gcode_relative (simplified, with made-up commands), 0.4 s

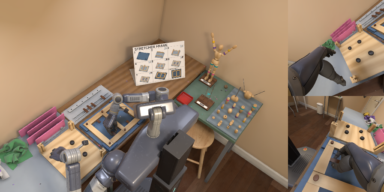R 360 -66 16, -34 2 -94, 5 100 0, 4, tips 15 33 124, 16 60 125, 6 45 63, -10 43 56, -22 42 51. L 348 321 203, 0 0 -100, -100 0 0, 96, tips 15 12 123, 21 -106 124, 4 -106 125, -13 -107 122, -28 -104 102. Base. Camera -335 658 1571, 37 -54 -76, -76 -64 9

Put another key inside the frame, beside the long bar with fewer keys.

T1 G91 G1 X0.0 Y0.0 Z0.0 A0.0 B0.0 C0.0 S11.7
T1 M100 (thumb) -0.9 -10.3 1.3
T1 M100 (index) -0.9 9.8 1.2
